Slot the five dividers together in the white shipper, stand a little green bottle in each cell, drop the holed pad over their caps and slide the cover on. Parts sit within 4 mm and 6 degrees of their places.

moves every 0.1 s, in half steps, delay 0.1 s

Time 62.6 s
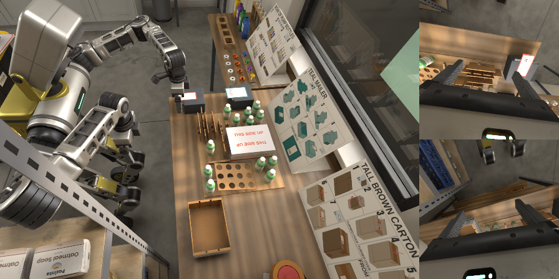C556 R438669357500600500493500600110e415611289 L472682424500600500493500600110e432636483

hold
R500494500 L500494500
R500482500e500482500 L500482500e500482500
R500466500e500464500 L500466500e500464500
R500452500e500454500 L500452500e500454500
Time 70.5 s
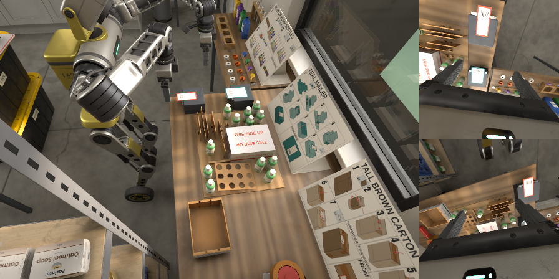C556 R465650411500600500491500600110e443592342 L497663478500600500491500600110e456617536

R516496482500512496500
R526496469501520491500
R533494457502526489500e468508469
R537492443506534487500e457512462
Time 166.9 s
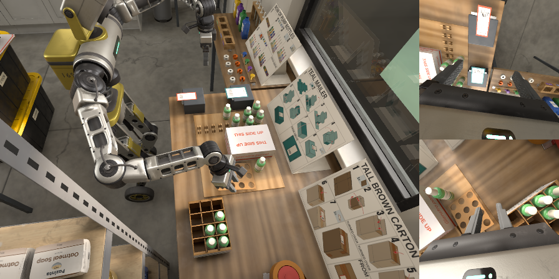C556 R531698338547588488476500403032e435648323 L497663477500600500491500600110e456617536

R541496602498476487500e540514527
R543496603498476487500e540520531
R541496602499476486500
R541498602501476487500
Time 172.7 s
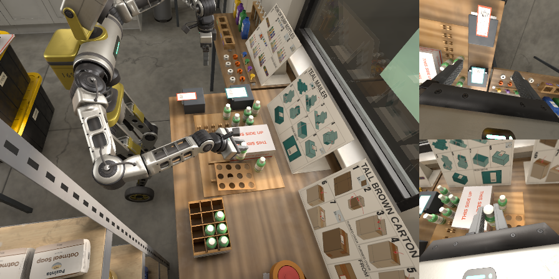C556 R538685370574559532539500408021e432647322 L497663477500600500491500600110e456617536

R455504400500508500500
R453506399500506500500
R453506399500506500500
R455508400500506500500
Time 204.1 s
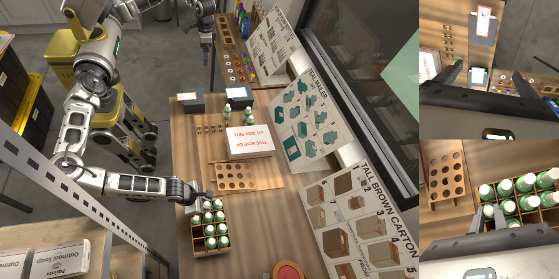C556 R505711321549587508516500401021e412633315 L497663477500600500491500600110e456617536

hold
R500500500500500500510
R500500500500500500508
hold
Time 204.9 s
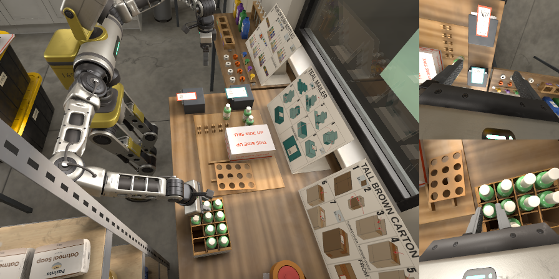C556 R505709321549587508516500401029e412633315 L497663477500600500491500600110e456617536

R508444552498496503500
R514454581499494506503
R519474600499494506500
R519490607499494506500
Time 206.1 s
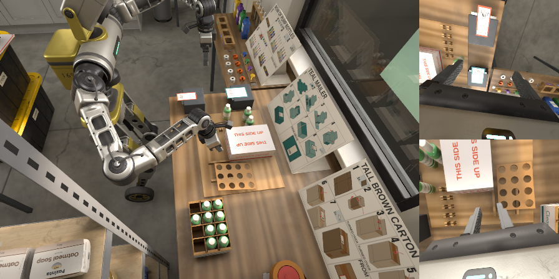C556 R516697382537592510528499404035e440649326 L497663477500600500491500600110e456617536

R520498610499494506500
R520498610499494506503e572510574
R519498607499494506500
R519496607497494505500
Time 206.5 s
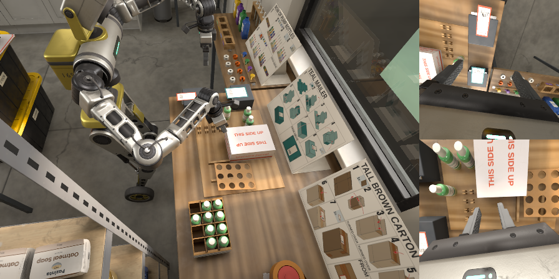C556 R520697405532594511533500405038e457653341 L497663478500600500491500600110e456617536

R518498609497494505500
R520498610500492504500
R521500608500492504500
R518506595497494505503
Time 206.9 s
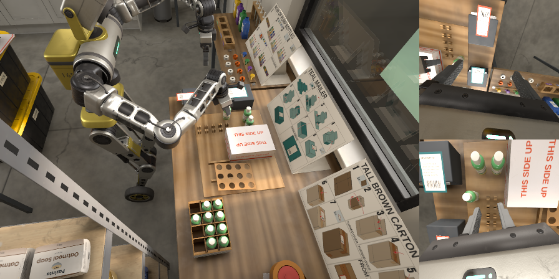C556 R525696429527596511538500407038e469654361 L497663478500600500491500600110e456617536

R513512575498496503500
R508516549
R505512522500498500500
R502508504
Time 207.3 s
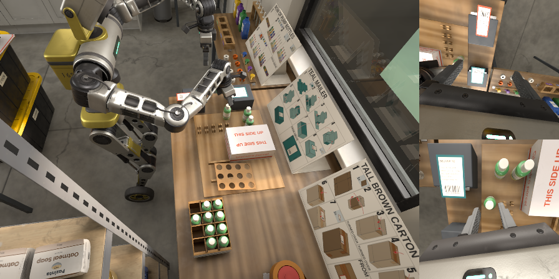C556 R527699444524597510540499408041e474653378 L497663478500600500491500600110e456617536

R500502500
R500500500
hold
hold
R503518499502500501500
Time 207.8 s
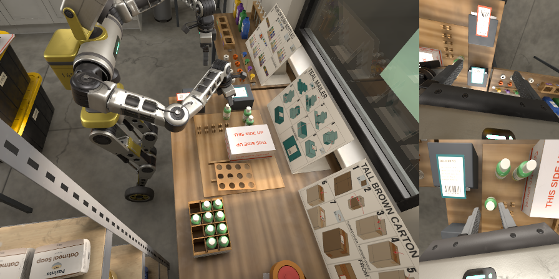C556 R527700444524596510541499409041e474654379 L497663478500600500491500600110e456617536

R503536499
R500542500
R499538502
R500530500
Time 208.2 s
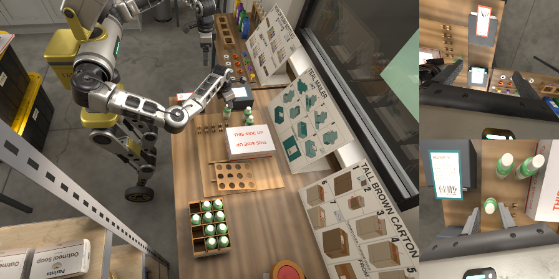C556 R528707444524597511540500409041e473656379 L497663478500600500491500600110e456617536

R500522500
R500510500
R500504500
hold
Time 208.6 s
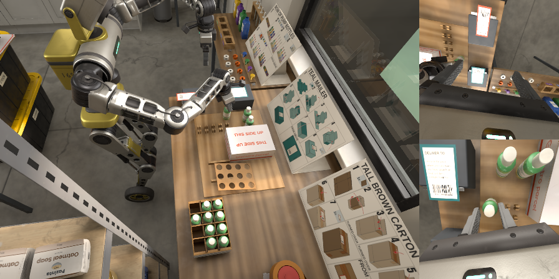C556 R528711444524597511541500409041e473658379 L497663478500600500491500600110e456617536

R500500500500500500474
R500500500
hold
hold
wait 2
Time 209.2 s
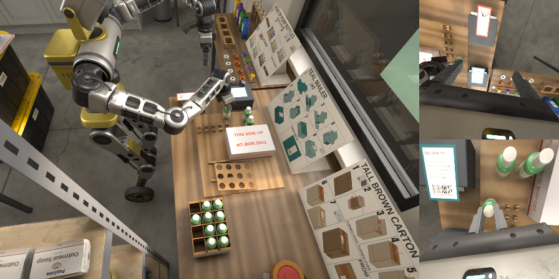C556 R528711444524597511541500409021e473658379 L497663478500600500491500600110e456617536

R500496500
R500486500500500500493
R500470500500500500504
R500454500
R500444500
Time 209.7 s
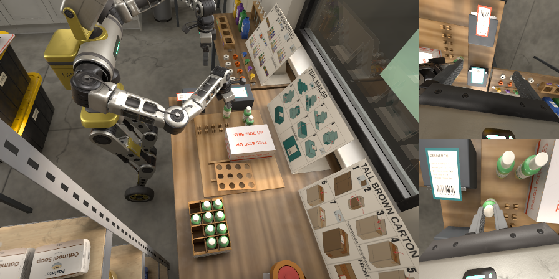C556 R528706444524597511541500409021e473657379 L497663478500600500491500600110e456617536

R500442500
R496442484
R487442452
R478454424
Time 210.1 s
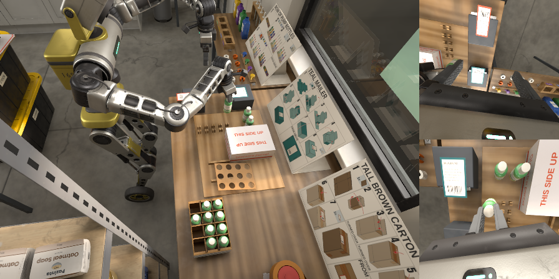C556 R527694441524597511541500409021e475652377 L497663478500600500491500600110e456617536

R477474407
R474492400
R470498398
R470500398
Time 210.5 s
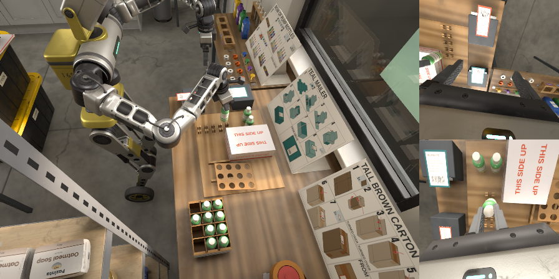C556 R522688421524596511541500409021e470650359 L497663478500600500491500600110e456617536

R472500399
R473502397
R472502399
R472500399
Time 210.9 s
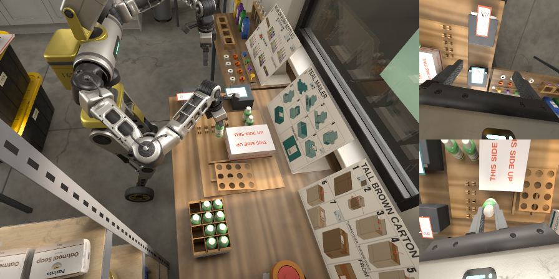C556 R515689399524596511541500409021e458649341 L497663478500600500491500600110e456617536

R472498399
R472500399
R472500399
R472500399
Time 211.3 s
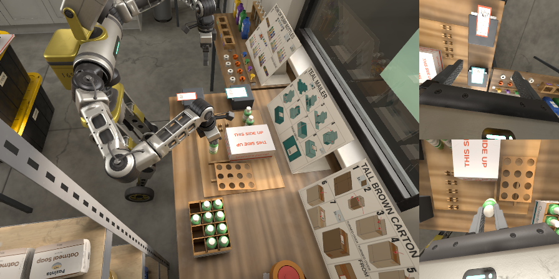C556 R509689377524596511541500409021e443646327 L497663478500600500491500600110e456617536

R472500399
R472498399
R472498399
R472500399
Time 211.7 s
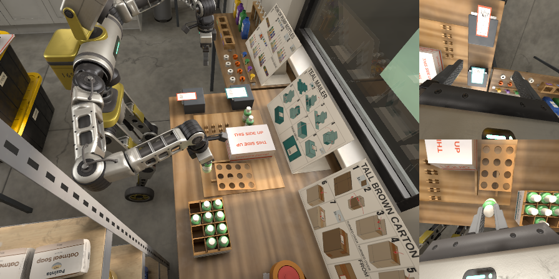C556 R503688354524597511541500409021e426640318 L497663478500600500491500600110e456617536

R472500399
R472500399
R472502399
R477508411
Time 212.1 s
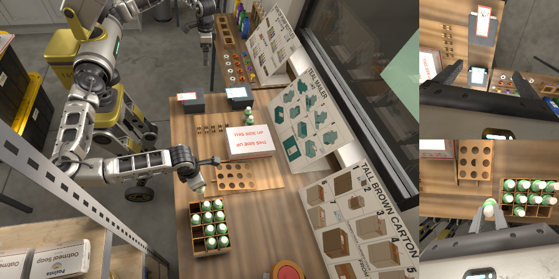C556 R497688332524597511541500409021e414633315 L497663478500600500491500600110e456617536

R482512433
R488512458
R494508480
R499506495
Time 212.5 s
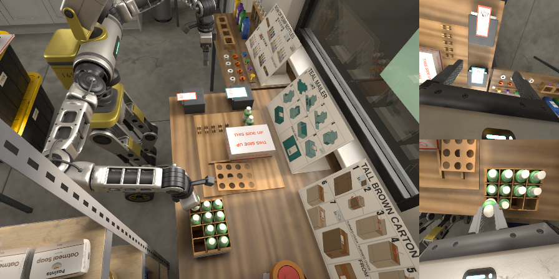C556 R493691319524597511541500409021e408630315 L497663477500600500491500600110e456617536

hold
hold
hold
R500504500
R500512500500502500500
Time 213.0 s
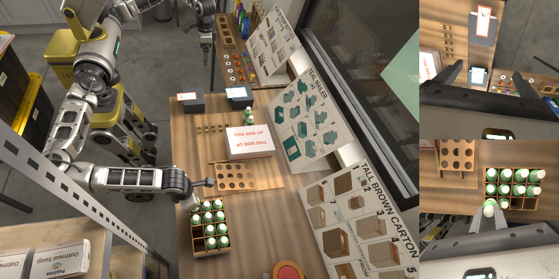C556 R493692319524597511541500409021e408630315 L497663478500600500491500600110e456617536

R500520500
R500528500
R500540500
R500550500
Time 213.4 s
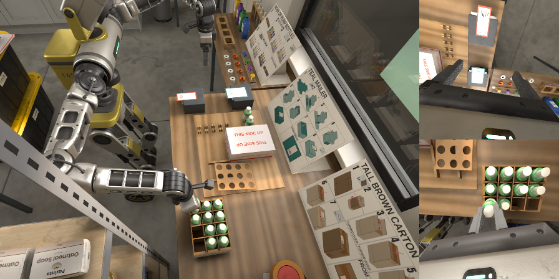C556 R493697319524597510540500408021e409630315 L497663478500600500491500600110e456617536

R500552500
R500552500
R500544500
R500534500
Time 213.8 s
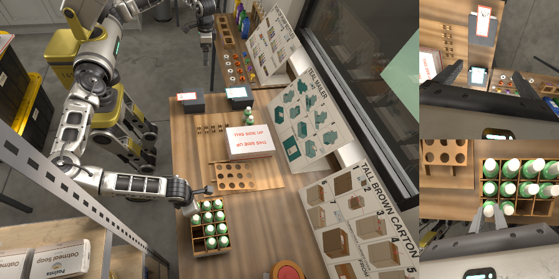C556 R493708319524597511540500408021e411632315 L497663477500600500491500600110e456617536

R500518500
hold
hold
R500500500500500500510
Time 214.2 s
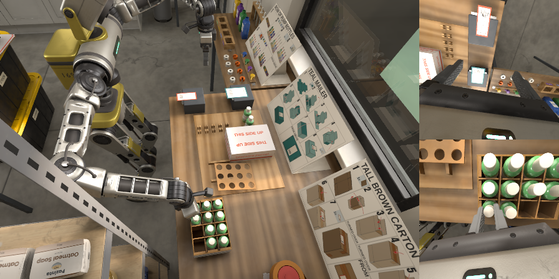C556 R493712319524597510540500408021e413633315 L497663478500600500491500600110e456617536

R500500500500500500508
hold
hold
R500496500
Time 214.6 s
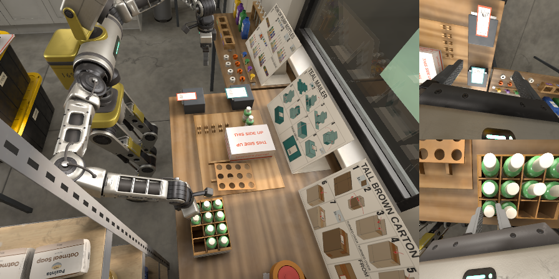C556 R493712319524597510540500408029e413633315 L497663478500600500491500600110e456617536

R500478500
R501458505500498500500
R516446531501496498500
R533446557502492497503
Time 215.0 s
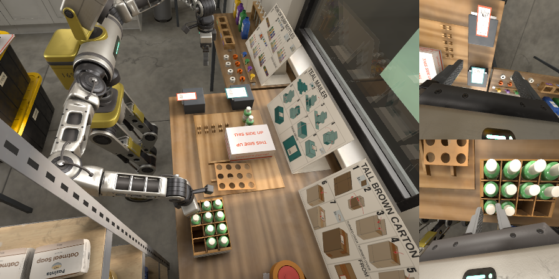C556 R494706320524597511541500409029e411632315 L497663477500600500491500600110e456617536

R547462580503490495500
R553482590503490495500
R554492596503490495500
R556496597504490493500e558532516
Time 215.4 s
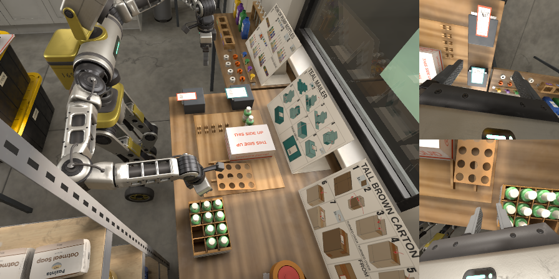C556 R504699338526595514547500412032e418636316 L497663478500600500491500600110e456617536

R556498597504492493500e564528522
R554496596501492494500
R554498596503490495503
R554498596504490493500
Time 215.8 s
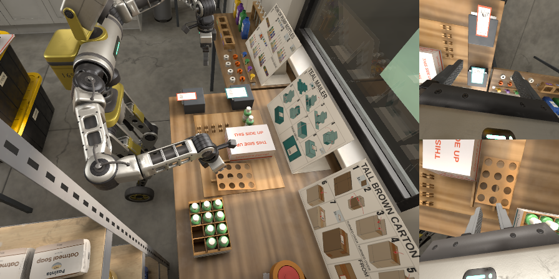C556 R516698359529594518553500415032e431643321 L497663477500600500491500600110e456617536

R554496596504490493500
R554496596503490495500
R554496596503490495500
R554496596504490493503
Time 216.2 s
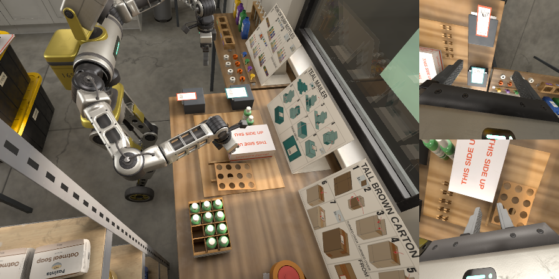C556 R528697380531592523559500420035e446649330 L497663477500600500491500600110e456617536

R553498595504492493500
R553496595506492494500
R554496596505490496500
R554496596503490495500
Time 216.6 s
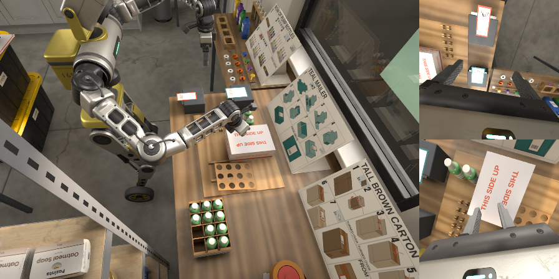C556 R540696401533590529565501424038e460653344 L497663477500600500491500600110e456617536

R554500596504490493500
R552502592504490493503
R542508574503492495500
R531514554505496496500
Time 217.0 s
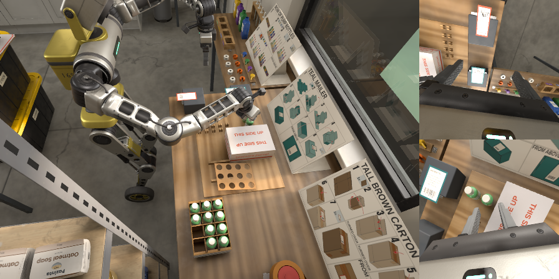C556 R552697422534588534571500429041e471653363 L497663478500600500491500600110e456617536

R516514528504498498500
R505510510
hold
hold
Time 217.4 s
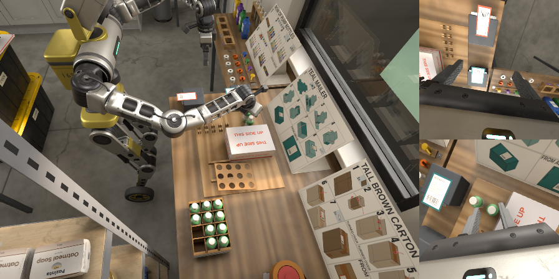C556 R555699427534587536572500430041e473653372 L497663477500600500491500600110e456617536

hold
R504518498
R505536499
R503542499
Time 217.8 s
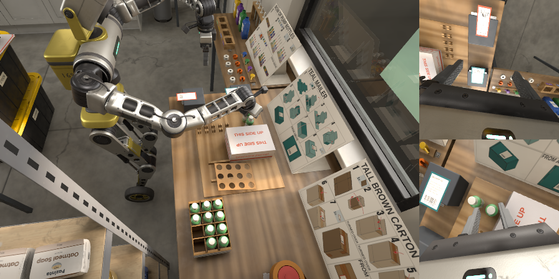C556 R555702427535587536572500430041e473654372 L497663478500600500491500600110e456617536

R501538498498500499500
R501530498
R500520500
R500510500
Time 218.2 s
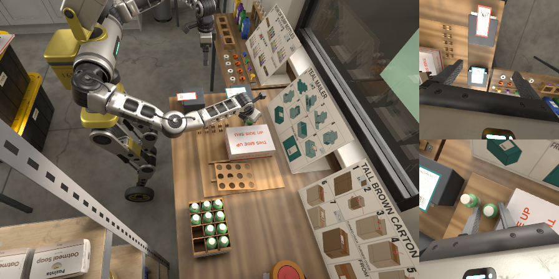C556 R555709427535587535572500430041e472657374 L497663478500600500491500600110e456617536

hold
hold
R500500500500500500474
hold
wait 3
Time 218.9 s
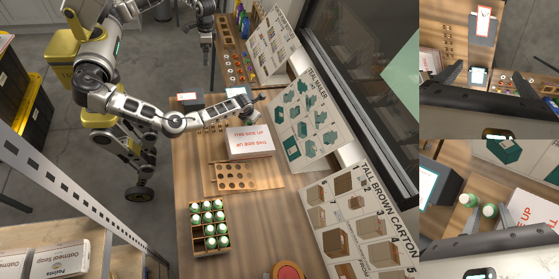C556 R555710427535587535572500430041e472658374 L497663478500600500491500600110e456617536

hold
R500498500
R500484500500500500493
R502466501500500500504
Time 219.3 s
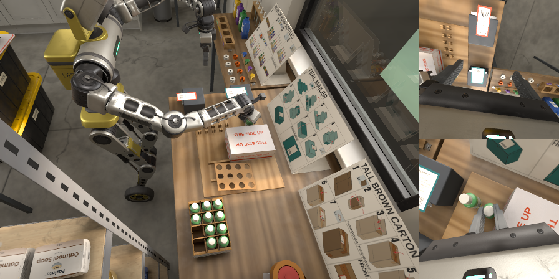C556 R555710427535587535572500430021e472658374 L497663478500600500491500600110e456617536

R502444501
R500428500
R500420500
R498422496500502500500
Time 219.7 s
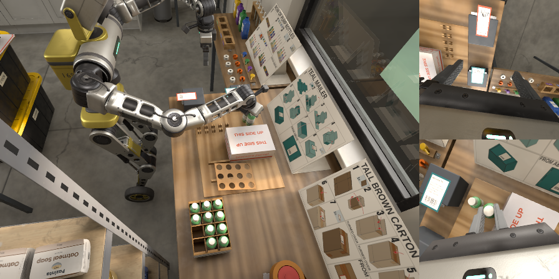C556 R556697427535587535572500430021e473653372 L497663478500600500491500600110e456617536

R488430469500514500500
R474440438500528500500
R466462414502536501500
R460482403502536501500
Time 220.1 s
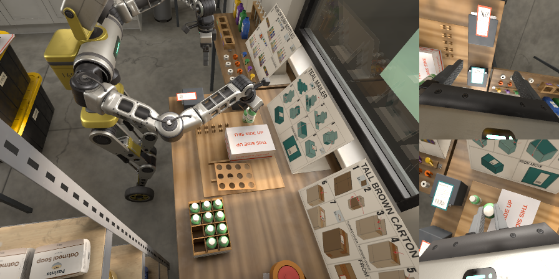C556 R552682418540587530561499421021e472647363 L497663478500600500491500600110e456617536

R458496400500536500500
R459498398500536500500
R459498398500536500500
R456498399500536500500
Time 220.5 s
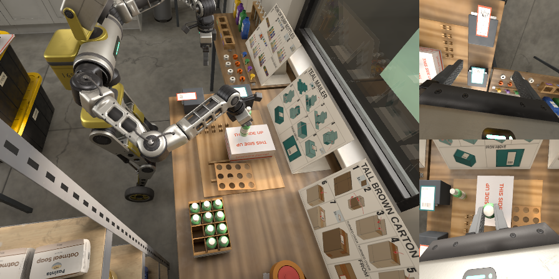C556 R543681396547586518537500407021e462647345 L497663478500600500491500600110e456617536

R456500399499536502500
R456498399499536502500
R458498400500536500500
R456498399500538500500
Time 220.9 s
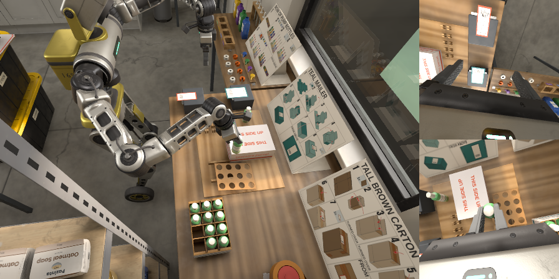C556 R533680374550586505510499401021e449645331 L497663478500600500491500600110e456617536

R456498399500538500500
R456496399500536500500
R456498399499536502500
R454498398499536502500
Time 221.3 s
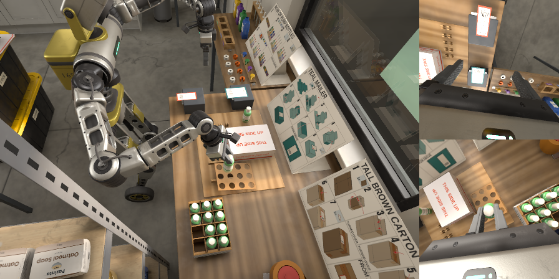C556 R523680351550586491482500402021e435642322 L497663478500600500491500600110e456617536

R454498398500536500500
R453496399500536500500
R453496399500536500500
R455496400500536500500
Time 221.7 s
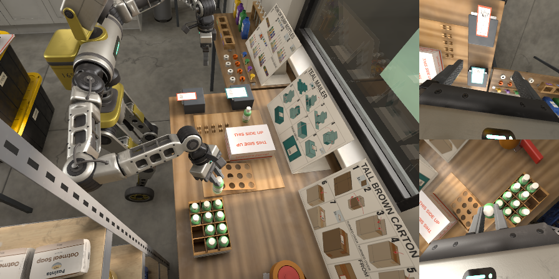C556 R513679329545586478456500410021e422637317 L497663477500600500491500600110e456617536

R453498399500536500500
R453502399500536500500
R455518405500532500500
R460534415500526500500
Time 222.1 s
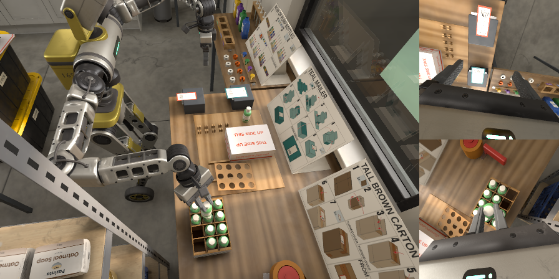C556 R503680307538586467433500425021e412632315 L497663478500600500491500600110e456617536

R472544441499516502500
R485546470
R495534490
R499514497
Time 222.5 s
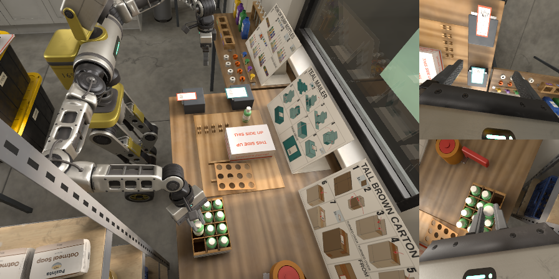C556 R498689296534587463426499432021e408630315 L497663477500600500491500600110e456617536

R499504502
hold
hold
hold
R500506500501500498500
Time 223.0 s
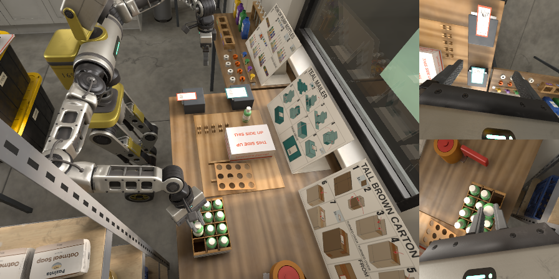C556 R497690296534587463427499432021e408630315 L497663478500600500491500600110e456617536

R499516502
R497524501
R499528502
R500540500
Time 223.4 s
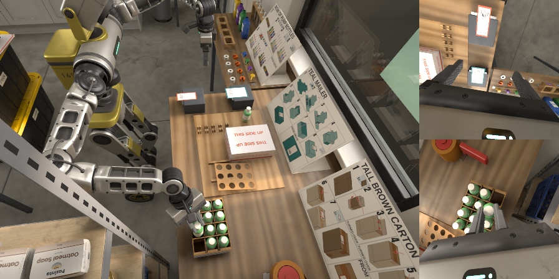C556 R497694296534586463427500432021e408630315 L497663477500600500491500600110e456617536

R502550501
R502554501
R500552500
R498544499
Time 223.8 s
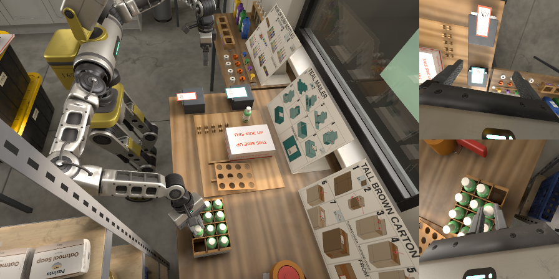C556 R497705296534587463426500432021e411632315 L497663477500600500491500600110e456617536

R499534502
R500518500
hold
hold
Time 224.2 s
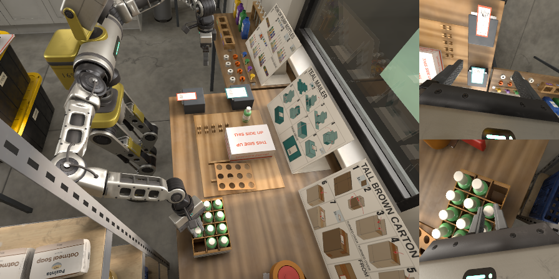C556 R497711296534587463427500432021e413634315 L497663477500600500491500600110e456617536

hold
R500500500500500500510
R500500500500500500508
hold
hold
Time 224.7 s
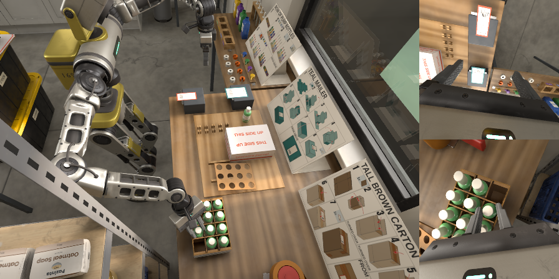C556 R497711296534587463427500432029e413634315 L497663478500600500491500600110e456617536

R500488500
R499468502
R507450519500494500500
R521442550500482500500
